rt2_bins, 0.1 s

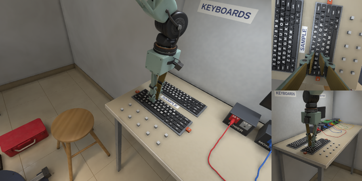R 946 -357 36, 0 0 -100, -100 0 0, 20. Base. Camera 506 -639 495, 56 52 -65, 73 -68 8

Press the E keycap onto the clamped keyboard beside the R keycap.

0 128 128 129 128 128 128 225 128 128 128
